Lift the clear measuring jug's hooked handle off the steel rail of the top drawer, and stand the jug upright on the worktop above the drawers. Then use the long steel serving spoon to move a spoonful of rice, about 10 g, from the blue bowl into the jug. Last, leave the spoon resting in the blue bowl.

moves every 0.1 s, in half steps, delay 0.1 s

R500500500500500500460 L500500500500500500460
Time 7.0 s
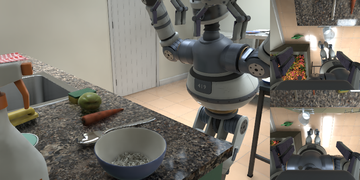C519 R528517480500600500438500579120e517489540 L555523421500600500438500578120e615498421

R503514497500502497460 L486506498499500502460
R504534493499506492460e476510503 L464516496496500505460
R507564485497514485500e453526502 L436528492493500508500
R510588479495518478500e441534504 L410538491492500512500
R515604476497520473460e431546501 L396546489491500513460
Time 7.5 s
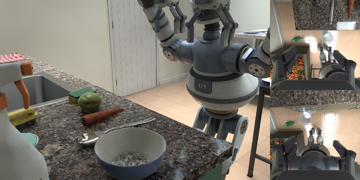C519 R529525478506600499443504582095e513491541 L547527420497600497438501578095e611498422

R517606475495522472462e431550501 L390546490488500516460
R517610475496524470500e436552501 L389548488488500516474
R514610475496524470500e446550501 L389548488488500516500
R514610475495522472500e452550501 L391548488488500516500
R514608475495522472500e454552498 L396550489488500516500
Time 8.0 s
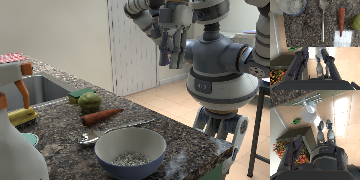C519 R533553472528596493463518591067e498503540 L520539417486598488438500578040e594501423

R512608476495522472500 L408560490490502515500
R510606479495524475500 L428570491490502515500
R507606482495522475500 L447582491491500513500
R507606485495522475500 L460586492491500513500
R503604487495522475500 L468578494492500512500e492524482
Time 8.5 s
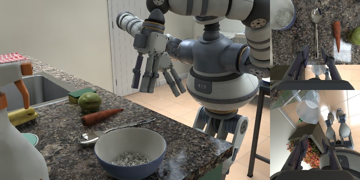C519 R536579467547587483485526595045e488515539 L501556415476595480438500578040e583507424

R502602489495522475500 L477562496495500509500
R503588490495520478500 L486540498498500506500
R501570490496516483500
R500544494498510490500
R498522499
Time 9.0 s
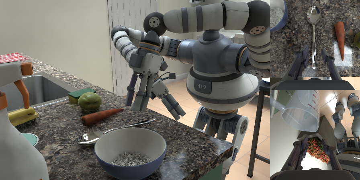C519 R537599464558577473504530595045e481531538 L497567414471593477438500578040e581511422

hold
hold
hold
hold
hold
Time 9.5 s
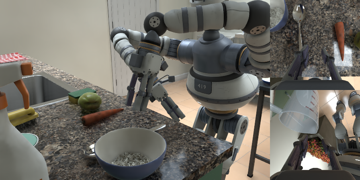C519 R537602464559576472507530595045e480533539 L497567414471593477438500578040e581511422

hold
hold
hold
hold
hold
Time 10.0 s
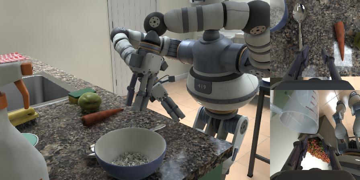C519 R537602464559576472507530595045e480533538 L497567414471593477438500578040e581511422

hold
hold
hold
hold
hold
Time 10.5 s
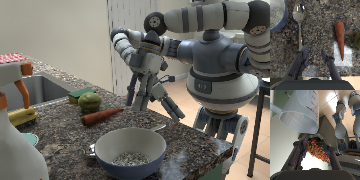C519 R537602464559576472507530595045e480533538 L497567414471593477438500578040e581511422

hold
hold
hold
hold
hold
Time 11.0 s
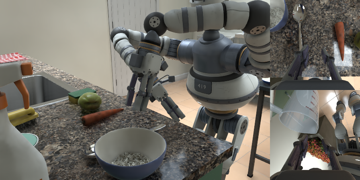C519 R537602464559576472507530595045e480533538 L497567414471593477438500578040e581511422

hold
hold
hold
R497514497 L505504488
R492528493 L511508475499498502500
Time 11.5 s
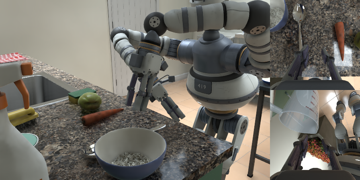C519 R537602464559576472507530595045e480533538 L497567414471593477438500579040e581511422

R488546490497500500500e494538489 L518512460
R485554487 L520512452500496500500
R486554488 L522516447
R488546490 L517522449500496500500
R491532492 L508532460
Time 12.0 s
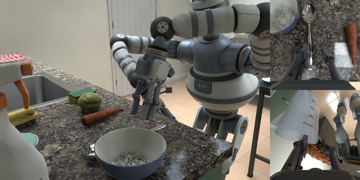C519 R534613462559575471506531595045e479541536 L501570404471593476436500577040e585512418

R495520496 L498538472e497524485
R497510497 L493538483e492524488
L492532491
L494522495
L494514498
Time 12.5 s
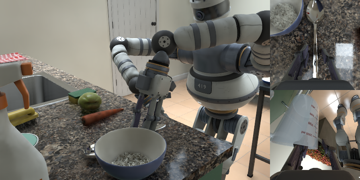C519 R533618461559575471506531595045e479544534 L501579398471593476436500577040e585517414

L497506497
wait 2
R500500500500500500460 L498504499500500500460
R500500500500500500460
R500500500500500500460
hold
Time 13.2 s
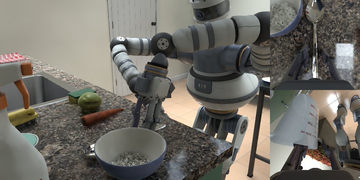C519 R533617461559575471507531595045e479544534 L500579397472593476436500576040e584518414

hold
R498500499500500500463
hold
hold
hold
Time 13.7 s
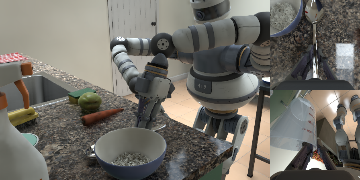C519 R533618461559575472506531595009e479544534 L500580397472593476436500577012e584518414

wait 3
R497494497502498507500 L500500500495498506500
R498486499507496514500 L502498501490498512500
R500476500511492520500 L503496503484498518500
R502470501512492523500 L503494503480498523500
R503464503507494519500 L502492504478498526500
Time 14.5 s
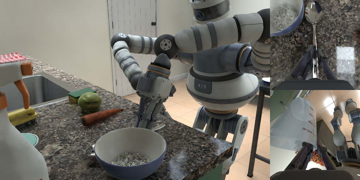C519 R533616461554581477502526597009e482538530 L501579397466589470435501576012e587516414

R506464505500496516500e517454499 L500492506479500527500e527480502
R511466509494498513500 L493486515485502521500
R516468512490500512500 L486478519488502514500
R518468513488500514500 L483456520493500508500
R518468516488500514500 L486440517
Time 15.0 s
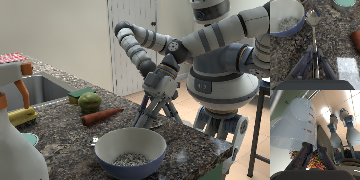C519 R535607463542588479495526597009e487524529 L500576400450576457435500576012e591510416

R521466518492498509500 L495430506506498502500
R523464520 L504432495515498505500
R526454519504500495500 L515440486525496508500
R527450518508502491500 L520454483530496508500
R519464511505502491500 L515474489522496505500
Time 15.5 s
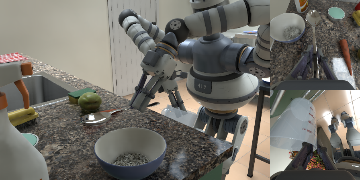C519 R541598467537589475494530595009e492513533 L499561401448577463434491574012e596507417

hold
hold
hold
hold
R504462501506506490500e490508512 L512484489515496505500e514516483
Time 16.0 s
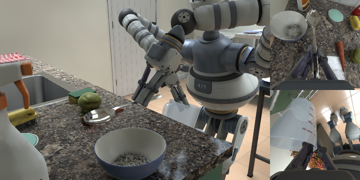C519 R543594469541588477496528596009e491512535 L501557399447579469433483572012e599508415

R510424501515512479500e485510524 L520470480530494508500
R508398497518516473500 L525464474539494510500
R505394491518518473500 L522472477538494509500
R498390487514520475500 L517478480538492509500
R493388483511522478500e507486514 L517482480538492509500
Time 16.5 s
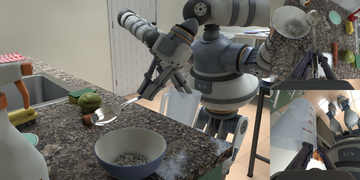C519 R544576468552584482509516598009e490513540 L505552395444581486431463563012e604513410

R489386480507522480500e507486514 L517482477539492510500
R482390474506522484500e510484506 L518484476539494510500
R470406464503520487500 L519482474538494509500
R457430455502520489500 L519484474538492509500
R437456441498518493500 L519484472539492510500
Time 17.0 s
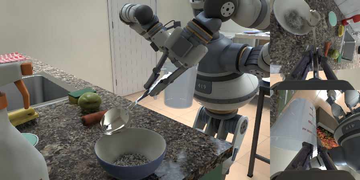C519 R540550463560577478528506596009e492508542 L509547390438578510432440542012e607519405

R421478429496518499500 L518486470539492510500
R412490424494518500500 L519486469538494509500
R411492423493518502500e503524444 L519486469535494509500
R414496426495518503500 L517490475530494508500
R418502430497516503500 L513494479523494507500
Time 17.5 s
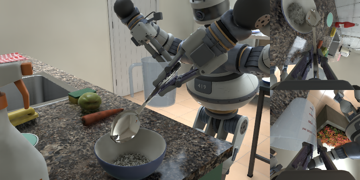C519 R524544448559574469541506591009e494511531 L514544384432568528435427518012e607525403

R435516441500512500500 L508496488513498503500
R453528454503506500500
R468532467503504500500 L499498502500500500500
R479526479504502501500
R489516488
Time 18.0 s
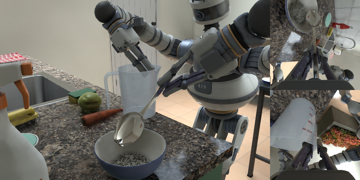C519 R508546433557574464549505587009e498520515 L516543380429561535437423506012e606527402

hold
hold
hold
R500502500
R500506500
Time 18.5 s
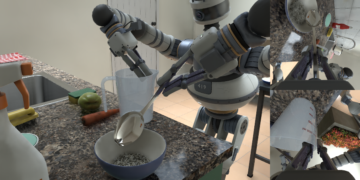C519 R506549431556575465549504587009e499522512 L516542380429561535437423506012e606527402

R500512500
R497514500 L500500500
R498514499500502500500
R498510499
R500506500
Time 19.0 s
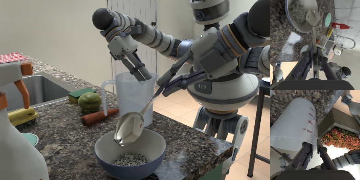C519 R506552431556575464550504586009e498522513 L516543380429561535437423506012e606527402

hold
hold
hold
R500502500501500498530 L496506505506494505500
L489514509513488509500
L485522514519482514500
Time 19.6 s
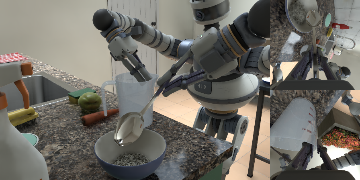C519 R506553431556575464550504586009e498522513 L516543380429561535437423506012e607528402

L481524516521478515500
R500500500500500500500 L483526517521478515500
L487528515519482514500
L491534511512488510500
L496538505505496504500
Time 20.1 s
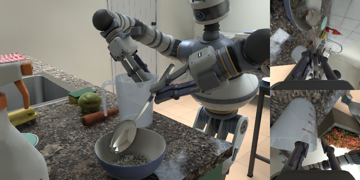C519 R506553431556575464550504586040e498523513 L511549384416545531448416481012e618534399

L501534498498502499500
R499498502 L508528491493506496500
R493488505 L513520485488510492500
R485478511 L518516479484512488500
R474462518 L517510477479514485500
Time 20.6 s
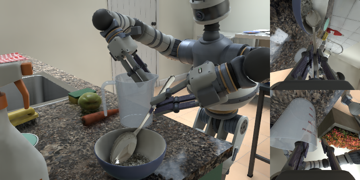C519 R505552431556575464550504586040e498522513 L512557383417546531448416484012e619537398

R464452524 L518508476476516485500
R462446535500498503500 L515506479475518483500
R465448547500494506500 L514506481472518484500
R474462567499490510500 L512504486472518484500e469486508
R481482584501486514500e460460592 L510502488472516486500
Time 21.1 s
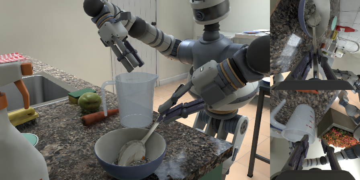C519 R497541439555576465549505587040e500520512 L516559378428562532437423508012e612533399

R486492602500484518500 L509502492472516486500
R487498610500482518500 L509506492471516485500
R489500614500480521500 L509506492468516485500
R487498616500480521500 L510504495466516487500
R489498617500480521500 L510506498464516487500
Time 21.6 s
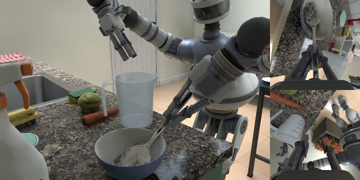C519 R493539462547583471536512592040e491511539 L519560375442578524431437536012e606529401

R488500619501480520500e493496597 L508508497464516487500
R487500616503478521500e499504594 L508510497465514488500
R486498615503480521500e502508589 L507510498465512488500
R489494599501482520500e506506576 L508506499464512490500
R492498577501486514500 L507510501464512490500
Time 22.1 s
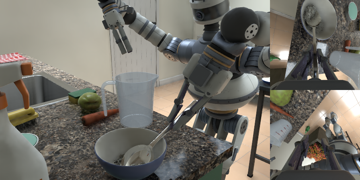C519 R490538491536591477518518597040e490510564 L521562375453588505431460561012e607524403

R495500546503490508500 L506510502464510490500
L506512502464508490500
R499500504502498501500 L506510502465508491500
L504512501465506491500e509490505
L503512503464506493500
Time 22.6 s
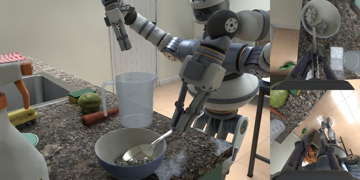C519 R489538502531593480510518598040e491511572 L523564375460589479435488575012e611519405

L500512506466504494500
L498506509469504497500
L495500512470502498500
L493490515472500499500
L491484516473500501500
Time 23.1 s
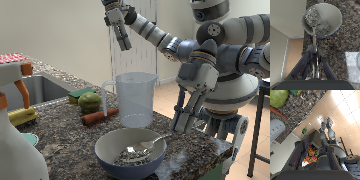C519 R489538502530593480510518598040e491511572 L523566376462581455437513576012e612516407

L490482515476500503500
L490486512482500503500
L493490508489500504500
hold
L500498500
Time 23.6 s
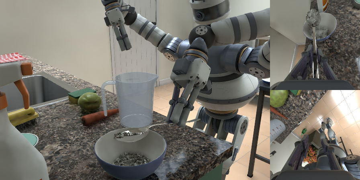C519 R489538502530593480510518598040e491511572 L521563379461571441436526573012e610511410

hold
hold
hold
hold
hold
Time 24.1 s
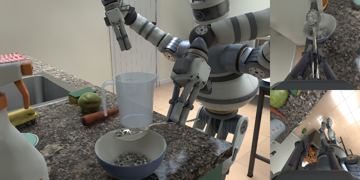C519 R489538502530593480510518598040e491511572 L521563380461571441436525573012e610511410

hold
L501490514
L502476528
L502460547503502500500e505488507
L503450555507502501500e506498500
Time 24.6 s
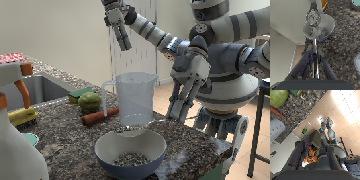C519 R489538502530593480510518598040e491511572 L521561382461570441436525573012e610510411

L503446561507502501500e504504495
L503448564507502501500e498506496
L502446565507504501500e496500502
L502446565507504504500e495490509
L505454571507504504500e491492508
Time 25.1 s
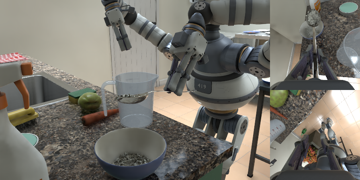C519 R489538502531593480510518598040e491511572 L521548397459573446438521575012e610510411

L504462578509504502500e487490510
L505480586510504501500e482490511
L504486590511504502500e479494509
L504490596511504502500e478492510
L504492596511504502500e480486514
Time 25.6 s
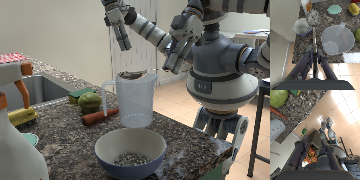C519 R489538502531593480510518598040e491511572 L522540414457576452439515578012e607507414

L504494596511506502500
L505496592513506503500
L504496575519504506500
L503496555523502510500
L500494531531500513500
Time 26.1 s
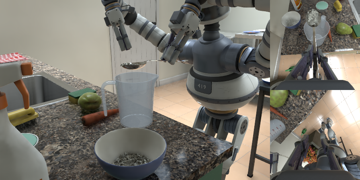C519 R489538502530593480510518598040e491511572 L524539437453579461442506581012e603503418

L498496514535498517500
L497496503538496517500e527536463
L497496500537496519500
L498496499537498519500
L500496500537498519500
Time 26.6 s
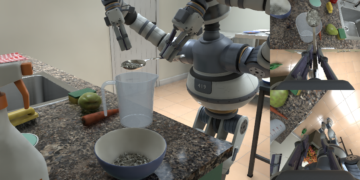C519 R489538502530593480510518598040e491511572 L523538443444581483442476578012e609509412

L500494500535498517500
L498496499537496516500
L500496497537496516500
L500496497535496517500
L498492499535494517500
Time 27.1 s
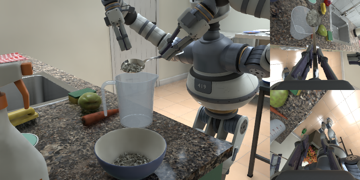C519 R489538502530593480510518598040e491511572 L523537443431572508447442562012e617518405

L497490500537492516500
L497488500536490513500
L497488500535490514500
L497488500535490514500
L498490499537490516500
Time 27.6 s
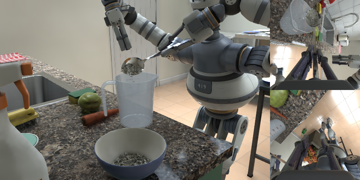C519 R489538502530593480510518598040e491511572 L523535443422559522452422540012e625526402

L497488497536490513500
L498488496536490513500
L497488495535490514500
L498490496535490514500
L498492496529492512500
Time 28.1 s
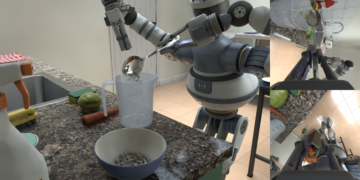C519 R489538502530593480510518598040e491511572 L522531443413539531461408505012e631532401

L500494497522494508500
L500496497512496505500
hold
hold
hold
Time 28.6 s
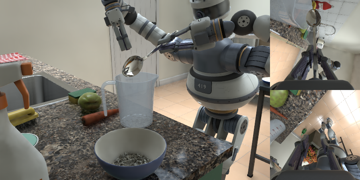C519 R489538502530593480510518598040e491511572 L522530442409528532467406488012e634535401

hold
hold
L499486502494502495500
L498472499487506491500
L497458492479508485500e463472500
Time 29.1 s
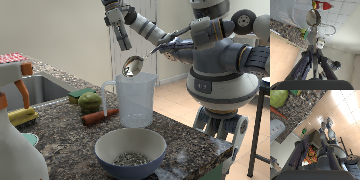C519 R489538502530593480510518598040e491511572 L521530442410529532466407489012e634534401

L496458480474510481500e455466503
L494470464471512478500
L492486445470512480500
L492496433470512480500
L492502427469512478500
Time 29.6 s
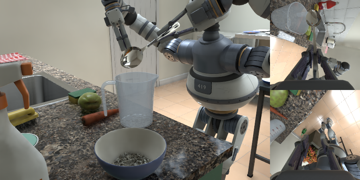C519 R489538502530593480510518598040e491511572 L521522437419548532452413510012e624526402

L490506428469512478500
L490506428467510477500
L490506426467510477500
L490506426467510477500
L490518426469510478500
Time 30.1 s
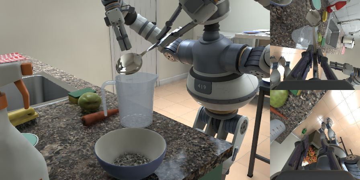C519 R489538502530593480510518598040e491511572 L519522418435572524438432539012e611519405

L492532427467510477500
L495552427467510477500e458500509
L495566429467510477500e463510503
L495576429469510478500e467514498
L496580428467510477500e470518498
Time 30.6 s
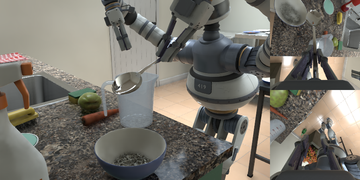C519 R489538502530593480510518598040e491511572 L517531400453588509433457560012e600517408

R500500500 L495580429467510477500e469516500
L495578429469510478500
L495574438472510481500
L498564448476508485500
L497554466485504490500
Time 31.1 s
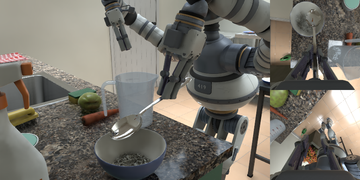C519 R489538502530593480510518598040e491511572 L516550384470595490434487574012e593521408

L496544480
L495536490496500499500
L497532495
L497526497
L498518499
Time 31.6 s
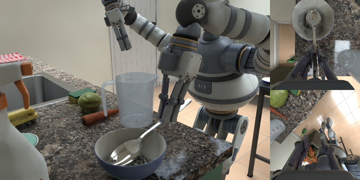C519 R489538502530593480510518598040e491511572 L515560379475595484435496576012e592525407

L500510497
hold
hold
L500504500501500498500
hold
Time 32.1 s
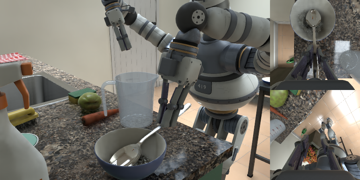C519 R489538502530593480510518598040e491511572 L515563378474595484435495576012e592526406

hold
hold
hold
L500504500501500498528
hold
